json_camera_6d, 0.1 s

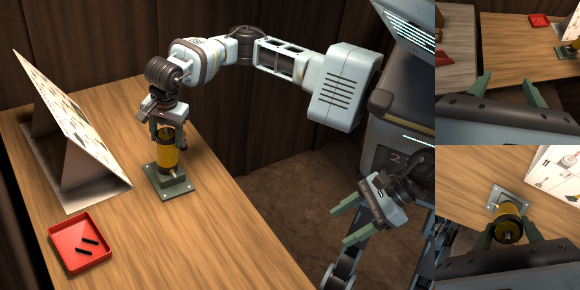R -135 -15 1365, -4 73 68, -93 -28 24, 59. L 264 170 1084, -73 58 37, -16 -67 72, 68. Base. Camera 1078, 4 -73 -68
{"right": {"position": [-0.135, -0.015, 1.365], "rotation": [-0.369, 0.622, -0.691, -0.929, -0.279, 0.245], "gripper": 0.059}, "left": {"position": [0.264, 0.170, 1.084], "rotation": [-0.663, -0.467, -0.585, -0.164, -0.671, 0.723], "gripper": 0.068}, "base": [0.000, 0.000, 0.000]}

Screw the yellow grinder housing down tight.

{"right": {"position": [-0.135, -0.016, 1.364], "rotation": [-0.369, 0.626, -0.687, -0.929, -0.274, 0.249], "gripper": 0.072}, "left": {"position": [0.264, 0.169, 1.085], "rotation": [-0.663, -0.468, -0.584, -0.164, -0.671, 0.723], "gripper": 0.068}, "base": [0.000, 0.000, 0.000]}
